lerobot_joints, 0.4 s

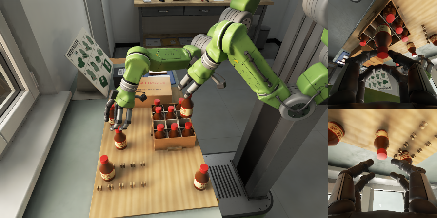R joints -28 23 28 51 153 88 67, 654 98 932, 42 20 -88, -42 91 0, 38, tips 19 -27 146, 18 27 146, -18 27 146, -18 -27 146. L joints -15 -35 49 121 139 140 14, 380 58 1036, 34 -32 -88, 70 72 1, 20, tips 18 18 146, 18 -17 147, -18 -5 142, -18 5 142. Torso joints 775. Base. Camera 538 655 1454, -10 -76 -64, -99 12 1
{"right_j1.pos": -27.7, "right_j2.pos": 23.5, "right_j3.pos": 27.5, "right_j4.pos": 50.6, "right_j5.pos": 153.2, "right_j6.pos": 87.7, "right_j7.pos": 67.1, "right_grip.pos": 30, "right_thumb_x.pos": 18.8, "right_thumb_y.pos": -26.8, "right_thumb_z.pos": 146.2, "right_index_x.pos": 18.4, "right_index_y.pos": 27.1, "right_index_z.pos": 146.3, "right_middle_x.pos": -18.4, "right_middle_y.pos": 26.7, "right_middle_z.pos": 146.4, "right_ring_x.pos": -18.4, "right_ring_y.pos": -26.9, "right_ring_z.pos": 146.4, "left_j1.pos": -15.5, "left_j2.pos": -35.3, "left_j3.pos": 49.4, "left_j4.pos": 120.7, "left_j5.pos": 139.2, "left_j6.pos": 140.4, "left_j7.pos": 14.4, "left_grip.pos": 16, "left_thumb_x.pos": 18.3, "left_thumb_y.pos": 18.3, "left_thumb_z.pos": 146.2, "left_index_x.pos": 18.4, "left_index_y.pos": -17.5, "left_index_z.pos": 146.7, "left_middle_x.pos": -18.4, "left_middle_y.pos": -5.0, "left_middle_z.pos": 142.0, "left_ring_x.pos": -18.4, "left_ring_y.pos": 4.8, "left_ring_z.pos": 141.8, "t1.pos": 774.8, "forward.pos": 0.0, "left.pos": 0.0, "turn_left.pos": 0.0}

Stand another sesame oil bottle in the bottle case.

{"right_j1.pos": -27.7, "right_j2.pos": 23.3, "right_j3.pos": 27.6, "right_j4.pos": 50.7, "right_j5.pos": 153.2, "right_j6.pos": 87.6, "right_j7.pos": 67.1, "right_grip.pos": 30, "right_thumb_x.pos": 18.8, "right_thumb_y.pos": -26.2, "right_thumb_z.pos": 146.1, "right_index_x.pos": 18.4, "right_index_y.pos": 27.4, "right_index_z.pos": 146.3, "right_middle_x.pos": -18.4, "right_middle_y.pos": 27.0, "right_middle_z.pos": 146.5, "right_ring_x.pos": -18.4, "right_ring_y.pos": -26.3, "right_ring_z.pos": 145.7, "left_j1.pos": -19.1, "left_j2.pos": -32.6, "left_j3.pos": 36.7, "left_j4.pos": 123.0, "left_j5.pos": 147.6, "left_j6.pos": 126.5, "left_j7.pos": 24.3, "left_grip.pos": 4, "left_thumb_x.pos": 18.3, "left_thumb_y.pos": -10.7, "left_thumb_z.pos": 131.6, "left_index_x.pos": 18.4, "left_index_y.pos": 22.9, "left_index_z.pos": 123.6, "left_middle_x.pos": -18.4, "left_middle_y.pos": 20.1, "left_middle_z.pos": 125.5, "left_ring_x.pos": -18.4, "left_ring_y.pos": -20.1, "left_ring_z.pos": 125.3, "t1.pos": 774.9, "forward.pos": 0.0, "left.pos": 0.1, "turn_left.pos": 0.0}
